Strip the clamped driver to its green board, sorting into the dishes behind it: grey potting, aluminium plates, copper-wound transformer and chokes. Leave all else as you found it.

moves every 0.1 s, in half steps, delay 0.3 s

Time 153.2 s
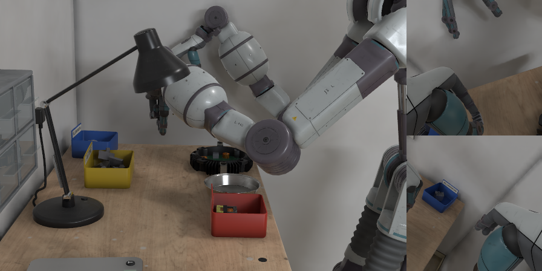C516 R485594750501600501400501500119t521486652i530630654m506630655e584621736 L465619692506600502530500404006t522461653i524424654m509444579e542600591

L393500528498488507500
L393502528498490507500
L398506529498490507500
L417510523
L440514515
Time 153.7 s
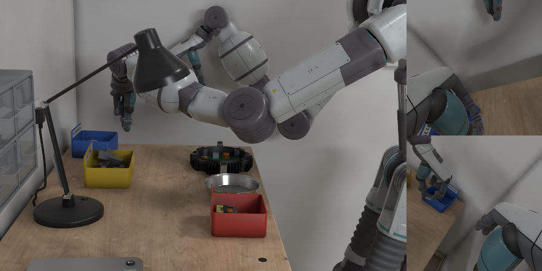C516 R485594750501600501400501500119t521486652i530630654m506630655e584621736 L436619699503600500539499408006t522461653i524424654m509444579e529583607

L468512506
hold
Lt501490498i501509498
L499500498t501494499i501506499
L498504501t501495499i501505499m500501501
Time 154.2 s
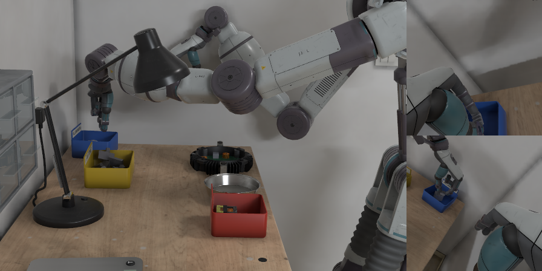C516 R485595750501600500400501500119t521486652i530630654m506630655e584621736 L422621703501600500541499409006t522461653i524424654m509444579e524572619

L498522501500498500500m500501502
L500542500500496500500
L499564498m500500502
L500572500
L500560500e504506505
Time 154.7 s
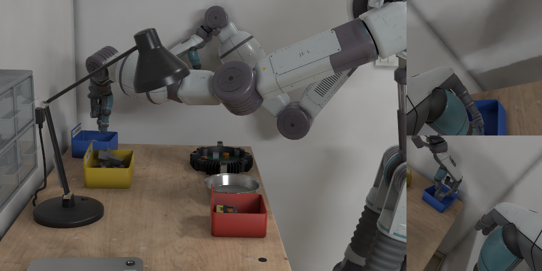C516 R485594750501600500400501500119t521486652i530630654m506630655e584621736 L422626703500600500543500410007t522461653i524423655m509445580e525574619

L501540502t500496499i500505499e499498496
L497518499t500499500i500502500e498496494
L500508500t500501500i500499500e501498497
L502504499e502500499
Lt500501500i500499500
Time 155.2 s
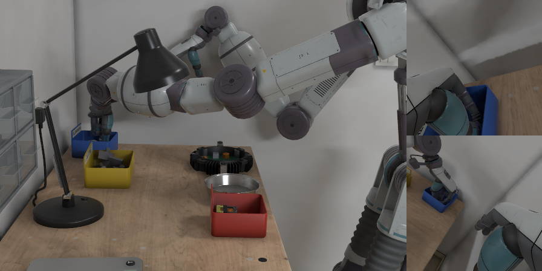C516 R485594750501600500400501500119t521486652i530630654m506630655e584621737 L422639703500600500543500410007t522462654i524423655m509445581e526575621

Li500499500
Lt501503500i500497500
Li500496500
hold
L500498500t500503500
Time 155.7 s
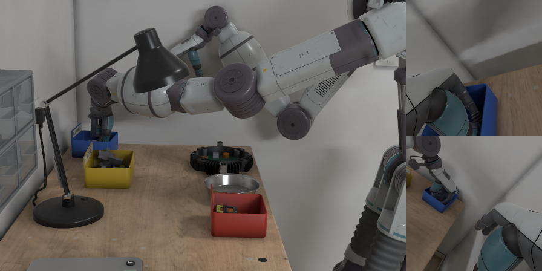C516 R485594750501600500400501500119t521486652i530630654m506630655e584621736 L422639703500600500543500410010t522463654i524421655m509445581e526575621

L500478500i499497500
L500450500t500502500i499496500
L504420499i500499500m500501503
L517410493t499500500i500501500m500501506
L549432484499504503500t499499500m500500507
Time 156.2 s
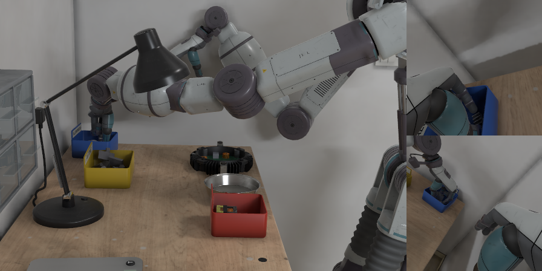C516 R485595750501600500400501500119t521486652i530630654m506630655e584622736 L422636703500600500543500410015t522466654i523418655m509445581e526575620

L581464472499510504500m500500507
L600490464498512507500m500501504e535566399
L603494462499514509500m499500503
L606496464498514507500m499500502
L607502466497516505500
